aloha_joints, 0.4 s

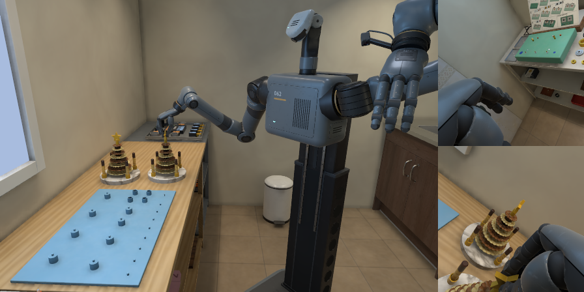R joints -19 30 36 132 25 -88 28, 366 -557 219, 7 -3 -100, 75 -65 7, 2, tips 16 36 123, 24 53 126, 6 55 124, -13 42 57. L joints 80 139 -62 114 -71 72 -160, 393 441 476, 0 0 -100, -94 -34 0, 96, tips 17 13 122, 29 -106 123, 6 -107 125, -18 -107 121. Torso joints 739. Base. Camera 1006 690 596, -59 -75 -30, -79 61 1
[1.398, 2.432, -1.077, 1.986, -1.245, 1.251, -2.793, 1.00, 0.017, 0.013, 0.122, 0.029, -0.106, 0.123, 0.006, -0.107, 0.125, -0.018, -0.107, 0.121, -0.331, 0.527, 0.624, 2.307, 0.431, -1.544, 0.484, 0.02, 0.016, 0.036, 0.123, 0.024, 0.053, 0.126, 0.006, 0.055, 0.124, -0.013, 0.042, 0.057, 0.739, 0.000, 0.000, 0.000]

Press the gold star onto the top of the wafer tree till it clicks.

[1.397, 2.431, -1.076, 1.986, -1.246, 1.251, -2.792, 1.00, 0.017, 0.013, 0.122, 0.029, -0.106, 0.123, 0.006, -0.107, 0.125, -0.018, -0.107, 0.121, -0.336, 0.519, 0.617, 2.301, 0.422, -1.529, 0.482, 0.00, 0.021, 0.067, 0.108, 0.022, 0.034, 0.116, 0.006, 0.042, 0.117, -0.013, 0.041, 0.058, 0.739, 0.000, 0.000, 0.000]
